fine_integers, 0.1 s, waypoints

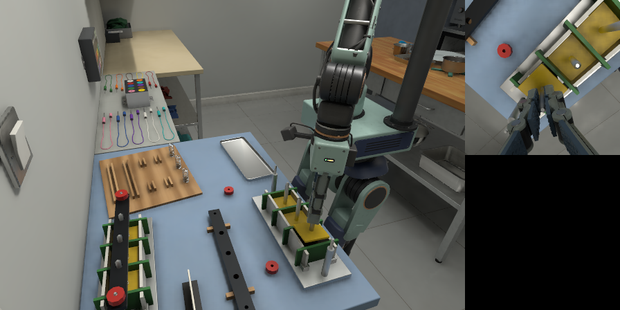R 295 330 123, 7 7 -99, -49 -86 -10, 9. Base. Camera 615 760 586, -25 -81 -53, -96 30 1
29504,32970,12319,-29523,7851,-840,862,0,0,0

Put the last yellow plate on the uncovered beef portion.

29504,32970,12219,-29243,7779,-1042,0,4,-12,2
